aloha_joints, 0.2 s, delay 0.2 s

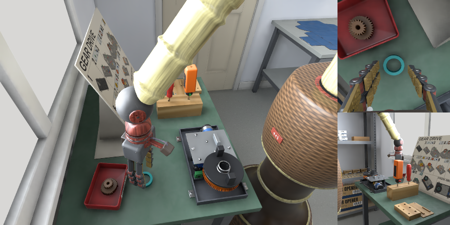R joints -5 41 32 70 0 37 38, 689 55 47, 0 0 -100, -55 -83 0, 61. Torso joints 259. Base. Camera 685 394 617, -15 -71 -69, -98 19 2
[-0.080, 0.712, 0.554, 1.223, 0.008, 0.647, 0.658, 0.46, 0.259, 0.000, 0.000, 0.000]

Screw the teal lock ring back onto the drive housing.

[-0.082, 0.755, 0.564, 1.201, -0.003, 0.613, 0.668, 0.30, 0.259, 0.000, 0.000, 0.000]
